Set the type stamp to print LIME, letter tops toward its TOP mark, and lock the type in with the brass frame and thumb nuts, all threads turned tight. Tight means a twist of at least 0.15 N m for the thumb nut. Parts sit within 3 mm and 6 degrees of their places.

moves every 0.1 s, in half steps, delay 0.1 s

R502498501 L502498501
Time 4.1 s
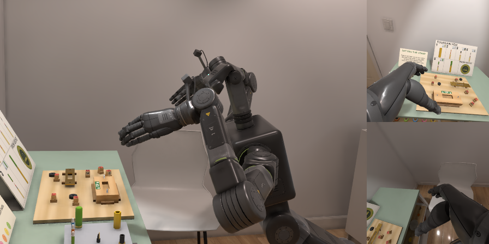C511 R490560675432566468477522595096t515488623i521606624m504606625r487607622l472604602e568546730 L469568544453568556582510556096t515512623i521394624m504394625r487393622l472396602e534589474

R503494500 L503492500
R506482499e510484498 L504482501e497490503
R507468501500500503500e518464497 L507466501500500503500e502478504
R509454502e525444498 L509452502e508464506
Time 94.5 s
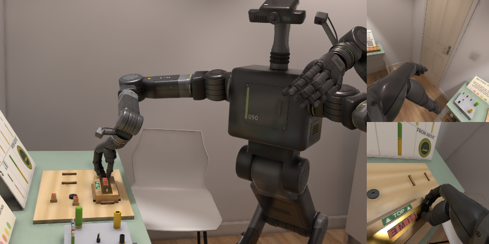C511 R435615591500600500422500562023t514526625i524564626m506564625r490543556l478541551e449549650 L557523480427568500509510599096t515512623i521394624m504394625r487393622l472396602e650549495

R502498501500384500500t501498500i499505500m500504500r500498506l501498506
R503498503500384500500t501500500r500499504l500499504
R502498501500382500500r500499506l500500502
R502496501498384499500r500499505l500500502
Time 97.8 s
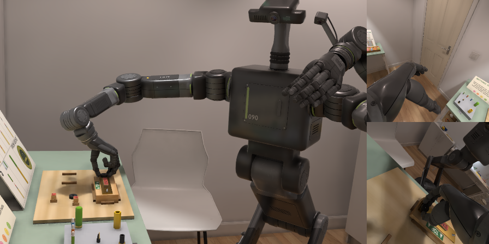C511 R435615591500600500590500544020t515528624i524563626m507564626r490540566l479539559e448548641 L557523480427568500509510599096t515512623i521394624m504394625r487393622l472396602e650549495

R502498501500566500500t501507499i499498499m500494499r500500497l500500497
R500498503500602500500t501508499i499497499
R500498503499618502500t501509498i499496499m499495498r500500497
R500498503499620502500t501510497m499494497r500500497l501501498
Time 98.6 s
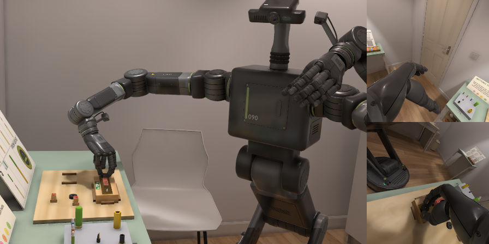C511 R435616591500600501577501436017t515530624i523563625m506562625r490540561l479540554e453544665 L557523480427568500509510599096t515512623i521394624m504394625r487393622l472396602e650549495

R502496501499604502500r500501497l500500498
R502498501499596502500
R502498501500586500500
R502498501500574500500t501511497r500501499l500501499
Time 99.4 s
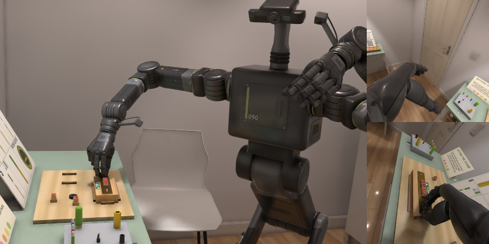C511 R435616591500600501470501405017t515530624i523563625m507562625r490542556l478541551e463538683 L557523480427568500509510599096t515512623i521394624m504394625r487393622l472396602e650549495

R501498498500566500500
R501498498500576500500m500493497
R501498498500590500500i499494498
R501498498500604500500
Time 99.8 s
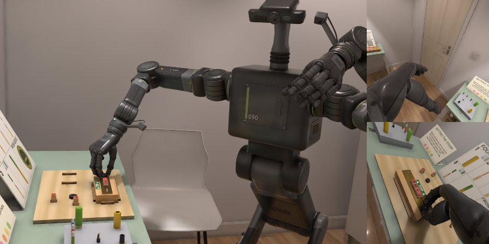C511 R435616591500600500432501427017t515530624i524563625m506562626r490543556l478542551e462539682 L557523481427568500509510599096t515512623i521394624m504394625r487393622l472396602e650549495

R501498498500612500500e456528425
R501498498502618501500
R501496498502620501500
R501498498503622500500e460528392
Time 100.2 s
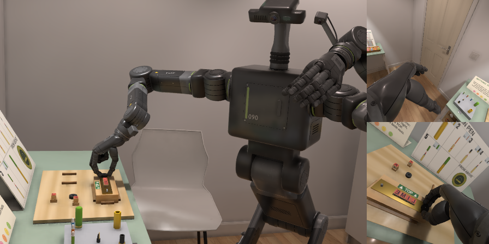C511 R435616591500600499401500490017t515530624i524562625m506562625r490543556l478542551e455544670 L557523481427568500509510599096t515512623i521394624m504394625r487393622l472396602e650549495

R501498498501622498500
R501496498503604500500t501507498i499497499m500496499
R501496498503566500500t500501500i500499500m500499500
R503496500501528498500t500499500i500501500m500501500
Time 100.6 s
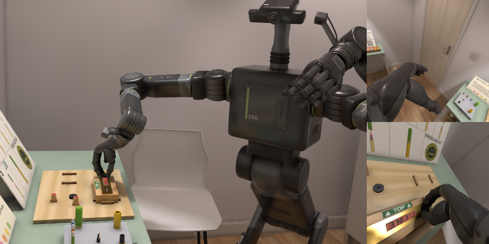C511 R435616591499600499422500562017t515529624i524562625m506562625r490543556l478542551e449549651 L557523480427568500509510599096t515512623i521394624m504394625r487393622l472396602e650549495

R503496500501504498500t501499500i500502500m500501499
R503496500501482498500t501498500i500503500m500502499
R500498500501442498500t501498500i500503500m500502500
R502498501498408499500t500497500i500503500m500504500
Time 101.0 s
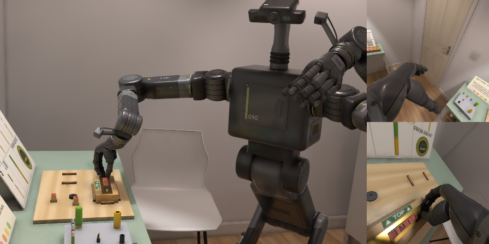C511 R435615591500600500427500569022t515527624i524564625m506564625r490543556l478542551e449550649 L557523480427568500509510599096t515512623i521394624m504394625r487393622l472396602e650549495

R503498503500388500500t500498500
R503498503500384500500i500502500m500504500r500498502l500499502
R502498501500384500500i500502500m500502500r500498506l501498505
R502498501498386499500r500500505l500499504
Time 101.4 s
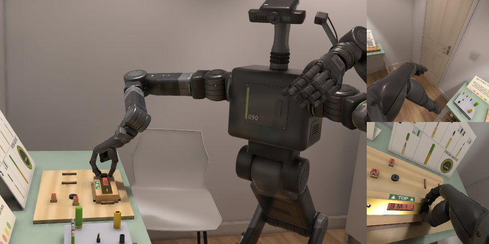C511 R435615591500600501400500509028t515525624i524567625m506568625r490542556l478541551e453546665 L557523480427568500509510599096t515512623i521394624m504394625r487393622l472396602e650549495

R502498501498388499500r500500503
R502498501497392500500r500500502l500500502
R500498500497406500500r500500502
R500498500497420500500r500500502
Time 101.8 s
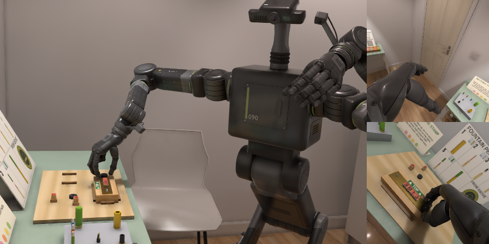C511 R436615591501600501421501439029t515525624i524569625m506569625r490541562l478540556e461540680 L557523480427568500509510599096t515512623i521394624m504394625r487393622l472396602e650549495

R498496499498428499500r500500502l501500502
R498498499498430499500r500500502
R497498500499434502500r500500502
R500498500499436502500l500500501
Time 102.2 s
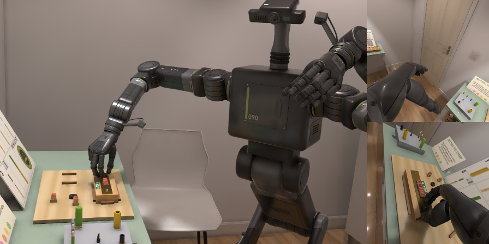C511 R436615591501600501461501408029t515525624i524569625m506569625r490541564l479540558e463538683 L557523480427568500509510599096t515512623i521394624m504394625r487393622l472396602e650549495

R500498500500432500500r500499501l500499501
R501498498500426500500
R501498498498420499500
R501498498498412499500
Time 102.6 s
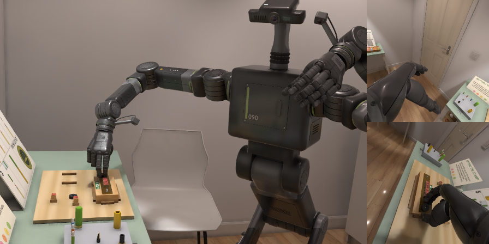C511 R435615591500600501504501400029t515525624i524569625m506569625r490540566l478539559e461539681 L557523481427568500509510599096t515512623i521394624m504394625r487393622l472396602e650549495

R501498498500398500500e461520437
R503498497500388500500
R500496497500386500500
R501498498500384500500
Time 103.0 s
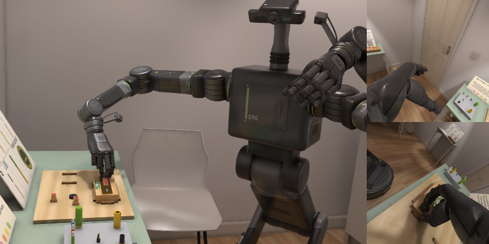C511 R435615591500600500563500423029t515525624i524569625m506569625r490540566l478539560e455543670 L557523481427568500509510599096t515512623i521394624m504394625r487393622l472396602e650549495

R503498500502384501500e468514401
R503500500502386501500
R502498501502386501500
R502500501502400501500
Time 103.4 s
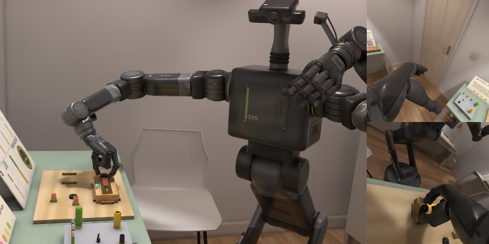C511 R435615591500600499599500487029t515525624i524569625m506569625r490540566l478539560e449546652 L557523480427568500509510599096t515512623i521394624m504394625r487393622l472396602e650549495

R500500500502428501500m500499500
R499502502503458503500t500505500i500496500m500495500
R500502503502480501500
R502500501502492501500i500496500m500495500
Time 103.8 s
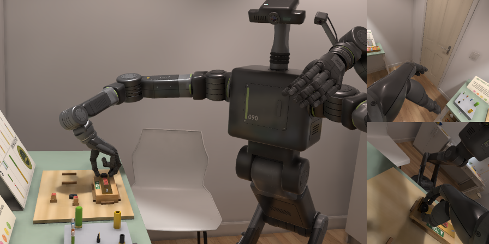C511 R435615591501600499592500538027t515526624i524568625m506568625r490540566l478539560e448548642 L557523480427568500509510599096t515512623i521394624m504394625r487393622l472396602e650549495

Rt500501500i500496500m500495500
R502498501t500499500i500496500m500495500
Ri499496500m500499500
Rt500505499i499499500m500498499
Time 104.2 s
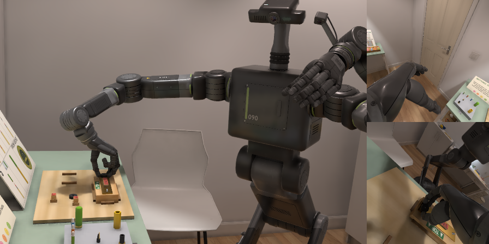C511 R435616591500600500591500542020t515527624i524563625m506562626r490540566l478539560e448548641 L557523480427568500509510599096t515512623i521394624m504394625r487393622l472396602e650549495

R499498502500510500500t501510498i499498499m500496498r500501498l501501498
R500498500500550500500t501513497i499497499m500495498r500500497e504492529
R502498501500594500500t501509498m500496498r500500497l501501497
R502498501499620502500r500500497
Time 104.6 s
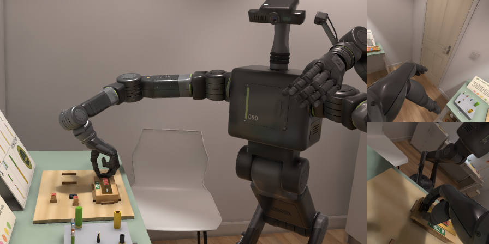C511 R435616591500600500597500523018t515530624i524563625m507562626r490540564l479540558e448548643 L557523480427568500509510599096t515512623i521394624m504394625r487393622l472396602e650549495

R503498503500624500500t501509498i499495499m499495498r500500497l500500498
R503498503500624500500t501511497i499495498m499494498r500500497l500500498
R502498501500626500500t502512496r500500497l500500498
R502498501499626502500r500501497l500501498
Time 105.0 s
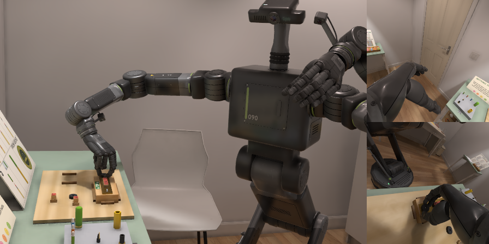C511 R435616591500600501584501445017t514530624i523562625m506562625r490540560l479540555e451546660 L557523480427568500509510599096t515512623i521394624m504394625r487393622l472396602e650549495

R502498501497622500500t503512497r500501497l500501498
R503498500497606500500t502511497l500501498
R503498500499590502500
R503498500499580502500m500493497r500501499l500501498
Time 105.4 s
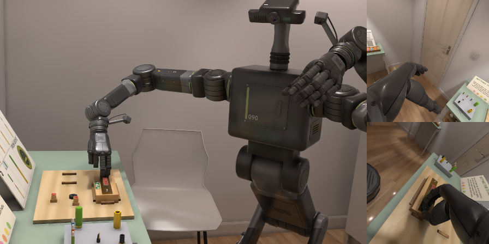C511 R435616591501600501522501403017t514530624i523563625m506562625r490541557l478541552e459541677 L557523481427568500509510599096t515512623i521394624m504394625r487393622l472396602e650549495

R503498500499574502500
R503498500500568500500
R503498500500566500500r500501499
R503498500500566500500
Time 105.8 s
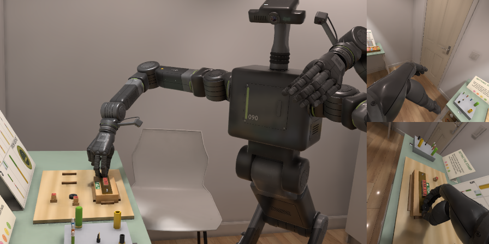C511 R435616591500600500474501403017t514530624i523563625m506562625r490542556l478542551e462539683 L557523480427568500509510599096t515512623i521394624m504394625r487393622l472396602e650549495

R503498500500568500500
R503498500502570501500
R501498498502574501500
R501498498502586501500
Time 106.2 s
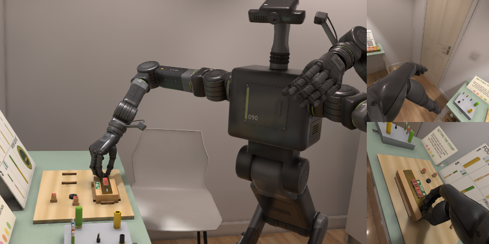C511 R435616591500600500435500424017t514530624i523563625m506562625r490543556l478542550e463538683 L557523480427568500509510599096t515512623i521394624m504394625r487393622l472396602e650549495

R501498498500604500500
R501498498502616501500e453528422
R501498498502624501500
R501496498503624500500
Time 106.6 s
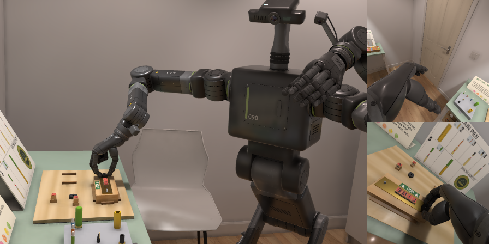C511 R435616591501600499402501483017t514530624i523563625m506562625r490543556l478542550e457543674 L557523481427568500509510599096t515512623i521394624m504394625r487393622l472396602e650549495

R501498498503626500500
R501498498503628500500e470528389
R500498500503626500500t501510498m500494498
R501496498503598500500t501505499i500498499m500497499
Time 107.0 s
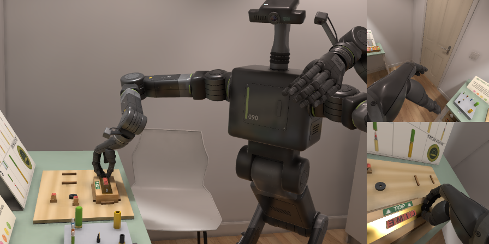C511 R435616591500600498421501561017t514530624i523563625m506562625r490543556l478542550e450548654 L557523480427568500509510599096t515512623i521394624m504394625r487393622l472396602e650549495

R503496500504554498500t501500500i500501500m500501500
Rt501499500
R502494501501500498500t501498500i500502500m500501500
R502494501500470500500t501498500i500502500m500502500
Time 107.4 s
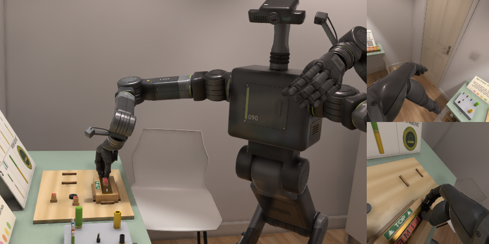C511 R435616591500600500446500584020t514528624i523564625m506564626r490543556l478542550e449551645 L557523480427568500509510599096t515512623i521394624m504394625r487393622l472396602e650549495

R502496501500426500500t500497500i500503500m500503500
R502498501500392500500e512474570
R502498504500380500500
R502496501500378500500t500499500i500501500m500503500r500500503l501498504
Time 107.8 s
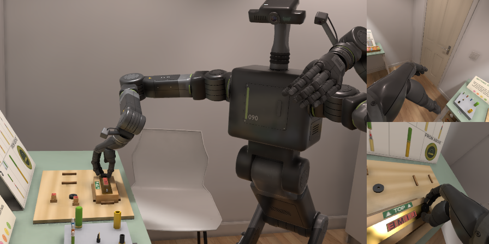C511 R435615591500600500413500548026t514525624i523567625m506567626r490543556l478542550e450549652 L557523480427568500509510599096t515512623i521394624m504394625r487393622l472396602e650549495

R503498503500376500500t501499500i500501500r500499504l500499503
R502498501499378502500i500501500r500498507l500498505
R502498501499378502500r500499504l500499503
R502498501498386499500i500501500r500501503
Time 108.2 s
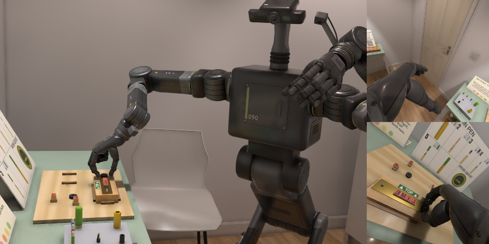C511 R435615591500600501405500470029t515525624i523568625m506569626r490541562l478540555e456543672 L557523480427568500509510599096t515512623i521394624m504394625r487393622l472396602e650549495

R500498500498402499500r500500502l501500502
R500498500498416499500
R500498500497424500500r500500502l500500502
R497496500497430500500r500500502l500500502
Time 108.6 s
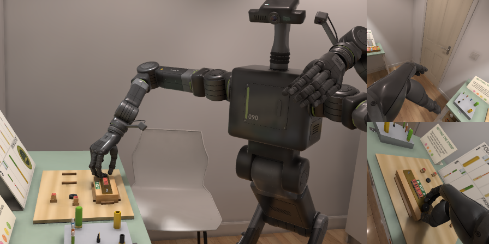C511 R436615591500600501442501418029t515525624i523569625m506569626r490541564l479539557e462539683 L557523481427568500509510599096t515512623i521394624m504394625r487393622l472396602e650549495

R497498500497434500500r500499501
R498498499500434500500r500499501
R498498499500432500500
R501498498500428500500
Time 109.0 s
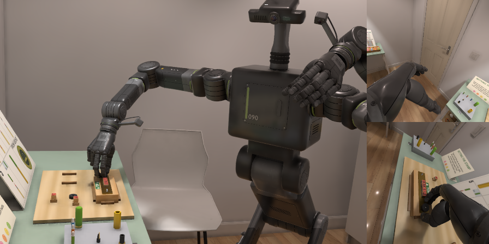C511 R435615591500600501483501402029t515525624i523569625m506569626r490540566l478539559e463538683 L557523481427568500509510599096t515512623i521394624m504394625r487393622l472396602e650549495

R501498498498426499500
R501498498498416499500
R501498498500398500500
R503498497499384502500e457522420
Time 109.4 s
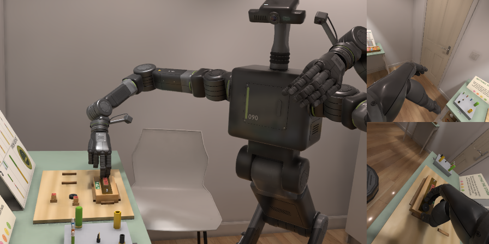C511 R435615592500600500534500406029t515525624i523569625m506569626r490540566l479539559e459541678 L557523481427568500509510599096t515512623i521394624m504394625r487393622l472396602e650549495

R503498497500378500500
R500496497500376500500
R501498498503376500500
R502500501502378501500e474512400
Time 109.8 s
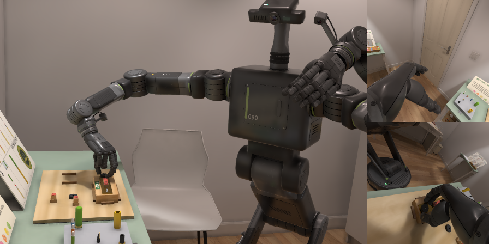C511 R435615591500600499591499459029t515525624i523569625m506569625r490540566l479539559e452545662 L557523480427568500509510599096t515512623i521394624m504394625r487393622l472396602e650549495

R502500501502378501500
R502500501502394501500
R502500501503422503500
R500500503503454503500t500504501i500497501m500495500
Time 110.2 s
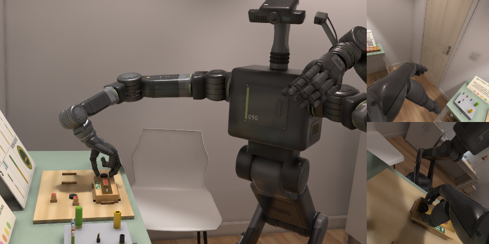C511 R435615591501600499595500531029t515525624i523569625m506569625r490540566l479539559e448547645 L557523480427568500509510599096t515512623i521394624m504394625r487393622l472396602e650549495

R500500503502478501500
R502500501502492501500t500505500i500495500m500494500
Rt500506500i500493500m500494500
R502498501t500501500i500494500m500495500
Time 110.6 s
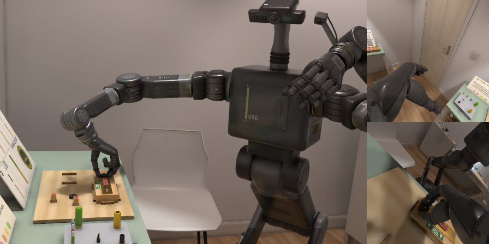C511 R435616591500600500589500546021t515528625i524565626m506563626r490540566l479539559e448548641 L557523480427568500509510599096t515512623i521394624m504394625r487393622l472396602e650549495

R502498501500500500500t500502499i500499499m500499499
Rt501508497i500498498m500497498r500500499
R500498500500508500500t501514496i499496498m500495497r500500497l500500498
R500498500500546500500t502519495i499492498m500492497
